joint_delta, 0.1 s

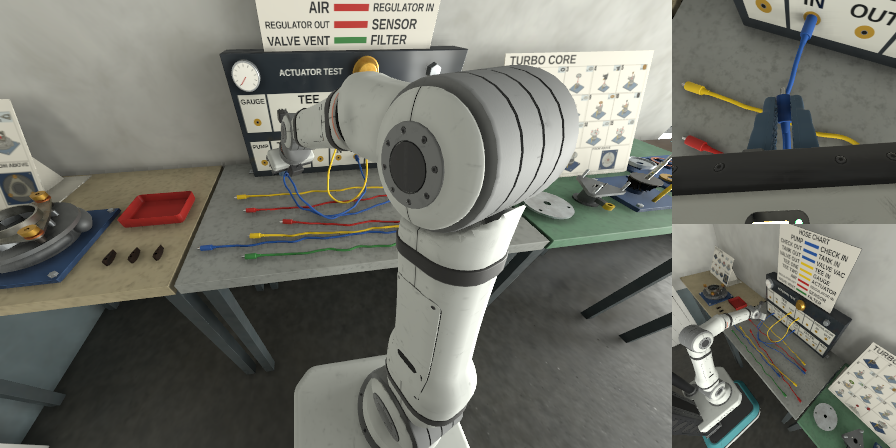R joints -19 7 105 9 25 -11, 617 208 930, 61 28 -74, 41 -91 -1, 12. Torso joints 243. Base. Camera 5 139 1278, 72 -10 -69, -14 -99 0

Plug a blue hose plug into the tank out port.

R501513484345502708488 B500500500
